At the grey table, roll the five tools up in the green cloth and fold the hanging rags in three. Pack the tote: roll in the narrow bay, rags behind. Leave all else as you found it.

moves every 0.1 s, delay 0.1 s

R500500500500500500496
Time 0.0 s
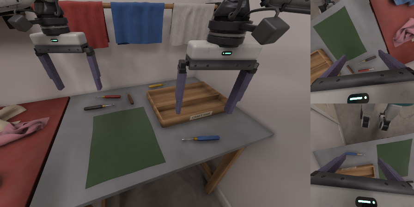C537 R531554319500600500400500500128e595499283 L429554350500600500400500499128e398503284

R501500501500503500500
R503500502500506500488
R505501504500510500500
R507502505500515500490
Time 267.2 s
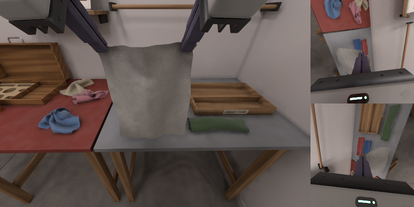C537 R515514329496571571501571429002e589476261 L467514329506570571499429571002e394498277

hold
hold
hold
R500499501
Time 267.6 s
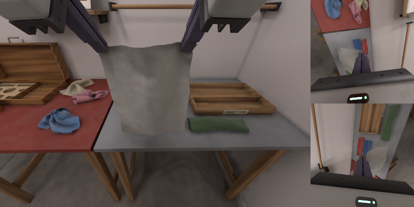C537 R515514330496571571501571429002e589476261 L467514329506570571499429571002e394498277

hold
hold
hold
hold
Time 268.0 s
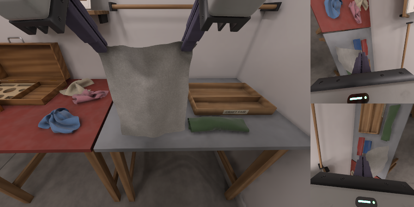C537 R515514330496571571501571429002e589476261 L467514329506570571499429571002e394498277

hold
hold
hold
hold
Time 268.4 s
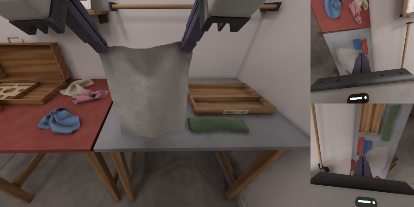C537 R515514330496571571501571429002e589476261 L467514329506570571499429571002e394498277

hold
hold
hold
hold
hold
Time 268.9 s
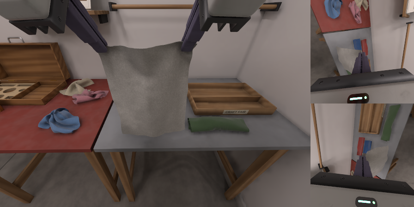C537 R515514330496571571501571429002e589476261 L467514329506570571499429571002e394498277

hold
hold
hold
hold
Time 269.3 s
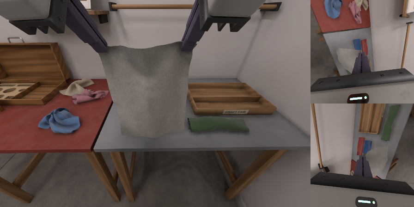C537 R515514330496571571501571429002e589476261 L467514329506570571499429571002e394498277

R500501498 L500501499500501500500
R500502496500501500500 L500502497499501500500
R500503494499501501500 L500502496499502500500
R500504493499501501500 L500503496499502501500
R500505493499501501500 L500505496498502501500
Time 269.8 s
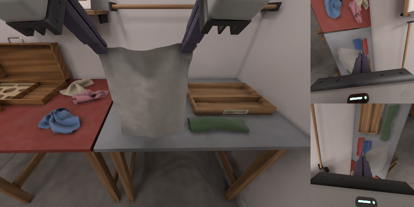C537 R515515328496571570500570429002e590476261 L467515328508571570501430571002e393499277

R500505492499501501500 L501505496
R500505493498501501500 L500505496498501501500
R500506493498501501500 L500506497498501501500
R500506494498501501500 L500506498498501500500
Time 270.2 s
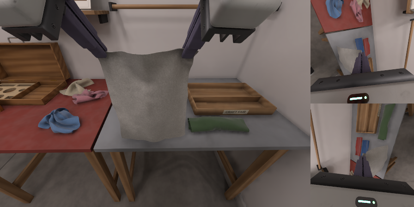C537 R515517325496572569497569428002e590476260 L467517327508573568503431573002e393499277

R500505496498501501500 L500505499498501500500
R500504497498501500500 L500503499499501501500
R500504498499501500500 L500503499499501501500
hold
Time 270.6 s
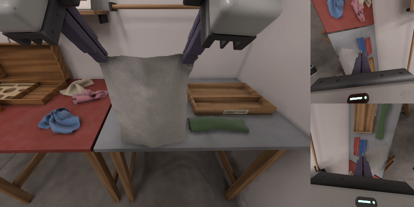C537 R515519323497574567495567426002e590476260 L467519326509574566505433574002e392500278

hold
hold
hold
R500504501499500500500 L500504502
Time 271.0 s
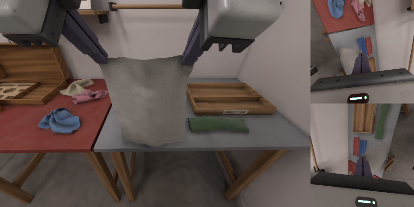C537 R515520323497574567495567426002e590476261 L467520326509575566505433574002e392500278

R500508503 L500508503499500500500
R500512507499500500500 L500511506
R500513510498500500500 L500512510499500500500
R499510514498499501500 L500511514498499500500
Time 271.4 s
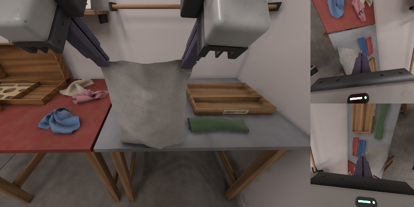C537 R515523324497575566495566425002e590477262 L467523327509575565505434575002e392502278

R500507517e499504507 L500508515
R501506517499499500500e499503506 L500508516499499500500
R500507516e498504508 L500508515499499500500
R500509516499499500500e498505509 L500509515
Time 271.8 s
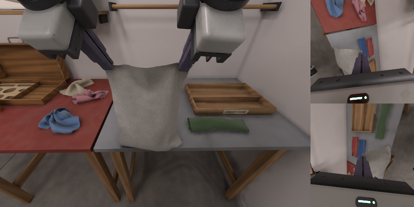C537 R515527332496577564496564423002e590479267 L467527335508577564504436577002e393505281

R500510515499499500500 L500511514499499499500
R500511514499499499500 L500512513499499499500
R500511513 L500511511
R500506508 L500507507499500500500
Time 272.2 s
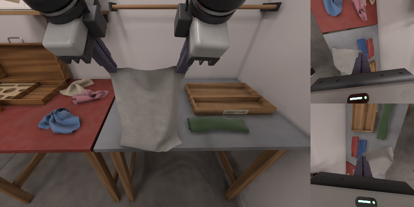C537 R515531338496578563497563422002e589481270 L467532340508578562503437578002e393507283

R500502502
hold
R500500500499500500500
R500500500
